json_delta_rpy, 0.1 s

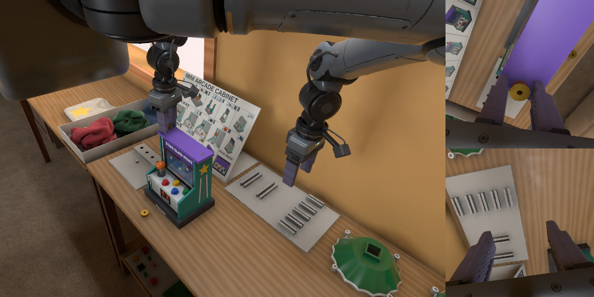R 404 -309 261, 0 0 -100, -100 0 0, 68. L 293 96 250, 0 0 -100, -95 -30 0, 31. Base. Camera -122 -534 728, 58 55 -60, 71 -70 6

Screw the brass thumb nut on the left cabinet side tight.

{"left": {"position": {"x": -0.7, "y": 0.1, "z": -0.1}, "rotation": {"roll": 0.2, "pitch": 0.4, "yaw": 12.5}}}
